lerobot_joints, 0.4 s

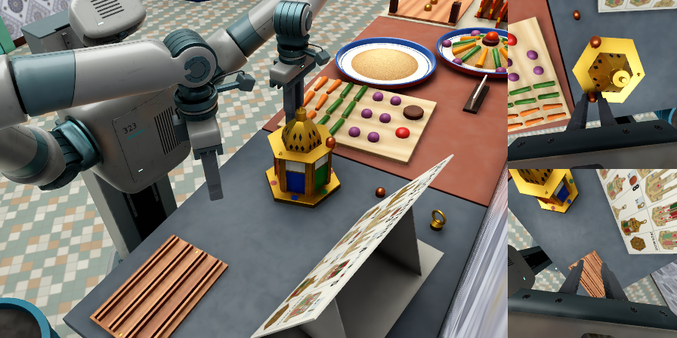R joints 145 26 -114 106 -42 83 12, 467 -96 240, 0 0 -100, 82 -58 0, 42. L joints 140 54 -109 132 -54 89 77, 387 254 153, 0 0 -100, 8 -100 0, 22. Torso joints 488. Base. Camera 939 -449 794, -53 52 -67, 75 66 -8
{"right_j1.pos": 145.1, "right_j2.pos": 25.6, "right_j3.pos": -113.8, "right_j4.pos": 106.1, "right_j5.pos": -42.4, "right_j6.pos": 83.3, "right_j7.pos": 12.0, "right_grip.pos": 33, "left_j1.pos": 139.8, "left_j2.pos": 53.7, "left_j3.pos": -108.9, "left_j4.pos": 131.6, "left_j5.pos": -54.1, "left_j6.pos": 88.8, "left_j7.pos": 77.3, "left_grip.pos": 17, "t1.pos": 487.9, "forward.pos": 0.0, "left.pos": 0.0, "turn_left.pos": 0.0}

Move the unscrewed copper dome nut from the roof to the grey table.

{"right_j1.pos": 145.2, "right_j2.pos": 25.7, "right_j3.pos": -113.8, "right_j4.pos": 106.0, "right_j5.pos": -42.3, "right_j6.pos": 83.4, "right_j7.pos": 11.9, "right_grip.pos": 33, "left_j1.pos": 141.1, "left_j2.pos": 53.4, "left_j3.pos": -109.2, "left_j4.pos": 130.7, "left_j5.pos": -52.9, "left_j6.pos": 89.2, "left_j7.pos": 76.4, "left_grip.pos": 12, "t1.pos": 486.8, "forward.pos": -0.1, "left.pos": 0.1, "turn_left.pos": 0.0}
